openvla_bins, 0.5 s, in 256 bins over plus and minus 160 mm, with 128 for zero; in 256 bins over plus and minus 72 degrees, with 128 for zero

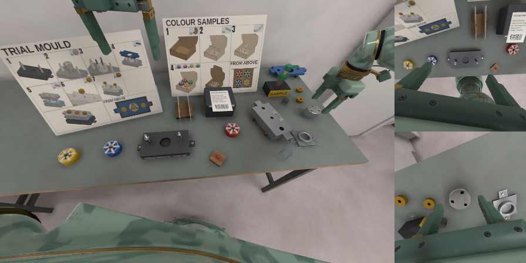R 485 -111 539, 0 57 82, -2 82 -57, 70. L -147 -178 301, 0 56 83, 98 16 -11, 110. Base. Camera 462, 0 -56 -83

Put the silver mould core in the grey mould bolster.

127 137 141 128 128 128 162 128 128 128 128 128 128 255 128 128 128
